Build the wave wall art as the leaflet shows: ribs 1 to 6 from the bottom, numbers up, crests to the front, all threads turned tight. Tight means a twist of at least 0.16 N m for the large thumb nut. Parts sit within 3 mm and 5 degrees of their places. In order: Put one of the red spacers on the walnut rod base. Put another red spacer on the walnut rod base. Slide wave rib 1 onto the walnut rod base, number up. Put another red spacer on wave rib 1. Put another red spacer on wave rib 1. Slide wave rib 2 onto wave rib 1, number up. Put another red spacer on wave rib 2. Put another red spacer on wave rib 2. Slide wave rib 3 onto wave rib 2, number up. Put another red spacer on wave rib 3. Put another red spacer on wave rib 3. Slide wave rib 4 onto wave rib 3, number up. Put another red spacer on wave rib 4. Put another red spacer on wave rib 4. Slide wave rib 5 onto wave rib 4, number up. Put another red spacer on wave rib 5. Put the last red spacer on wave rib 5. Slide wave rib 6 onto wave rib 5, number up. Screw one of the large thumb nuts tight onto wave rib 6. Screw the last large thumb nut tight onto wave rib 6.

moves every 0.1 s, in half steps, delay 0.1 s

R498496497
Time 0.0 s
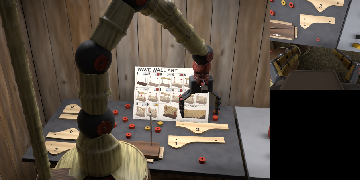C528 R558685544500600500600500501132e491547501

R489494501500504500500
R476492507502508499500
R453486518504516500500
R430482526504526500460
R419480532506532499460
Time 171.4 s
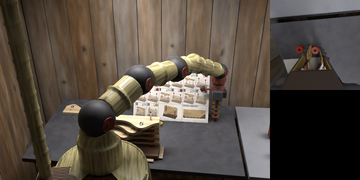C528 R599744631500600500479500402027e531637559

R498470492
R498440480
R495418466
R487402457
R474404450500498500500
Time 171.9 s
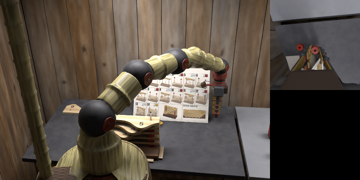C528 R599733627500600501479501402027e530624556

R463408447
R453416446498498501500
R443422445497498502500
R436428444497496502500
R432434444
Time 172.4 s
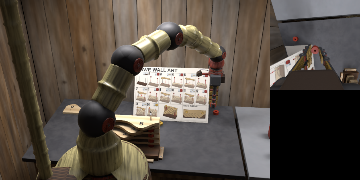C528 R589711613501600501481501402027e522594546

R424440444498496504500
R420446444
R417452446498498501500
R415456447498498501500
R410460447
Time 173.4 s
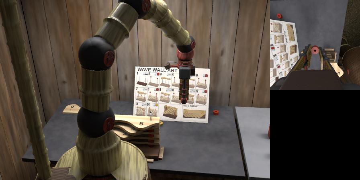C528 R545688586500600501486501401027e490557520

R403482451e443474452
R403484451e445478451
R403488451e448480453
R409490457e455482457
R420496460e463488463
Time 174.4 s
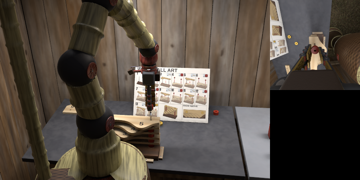C528 R505684567500600500487500401027e467547498

hold
hold
hold
R500498500
R502500499
hold
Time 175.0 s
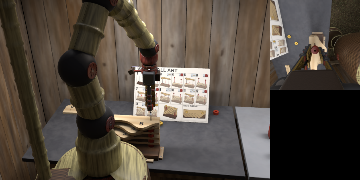C528 R506684567500600500487500401027e467547498

hold
R499496498
hold
R499500498
R499506498
R501510497
R501512497
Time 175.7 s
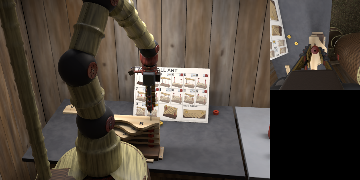C528 R506685567500600500487500401027e467547499

R501514497
R499516498
R499522498
R498534497
R499542498
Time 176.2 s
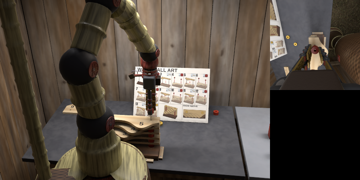C528 R506691567500600500487500401027e470549503

R499538498
R499526498502500499519
hold
hold
hold
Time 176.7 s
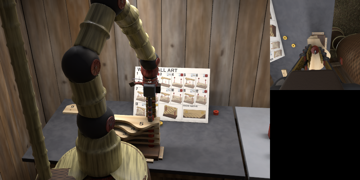C528 R506699568500600500487500401027e472552507

hold
hold
hold
hold
hold
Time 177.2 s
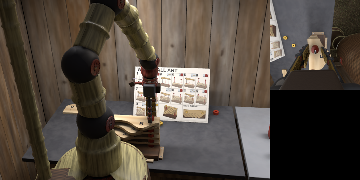C528 R506699568500600500487500401046e472552506

hold
R502490496500498500500
R510478497500496500500
R531454501501488497500
R555434503500478496500
R576432508499470494500
R590442513501466493500
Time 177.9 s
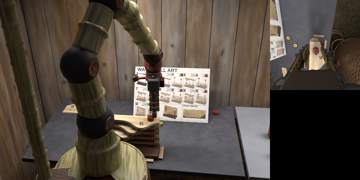C528 R512690568502600500496501400046e471549503

R597454521501464493500
R597466525500464491500
R595478529501464490500
R590486529504462491503
R585494532504462491500
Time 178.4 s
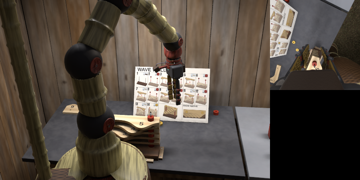C528 R538679574507600502529500404046e479549506

R581500532504462491500
R577508534504462491500
R575512538506462490500
R572516542507464492500
R568520542507464492500
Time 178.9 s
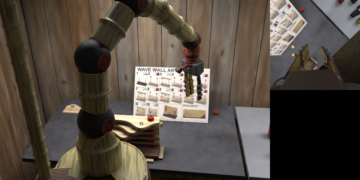C528 R563681584512599510563500423049e493557516

R566524543509462492500
R561528543509462492500
R558530545508462493500
R557534548509464495500
R554538550510464494500
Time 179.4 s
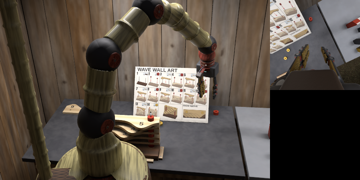C528 R579688595512597519584500447049e504565522

R550540552510462494500
R547544554510462497500
R545548555510462497500
R541554560510462497500
R538554563512464498500
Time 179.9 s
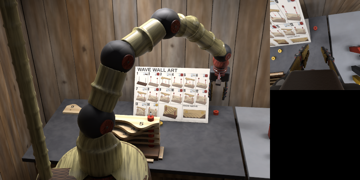C528 R594700610505595529598501479049e520581531

R533562566511464499500
R528566569511464499500
R519572574512464500500
R513572575512466500500
R503568570509470500500
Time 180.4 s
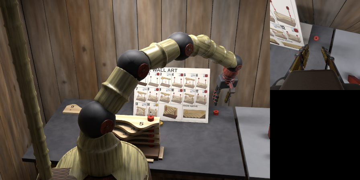C528 R604717628494593537599501514049e534609542

R494562563507476501500
R487544546507484501500
R486526528506490499500
R491506512
hold
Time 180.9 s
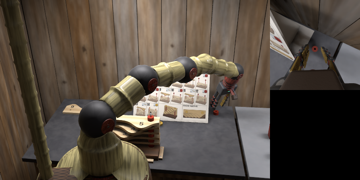C528 R604732643485591539594501534049e538635550

Re501544502
Re501544502
R496498498e502538503
hold
hold
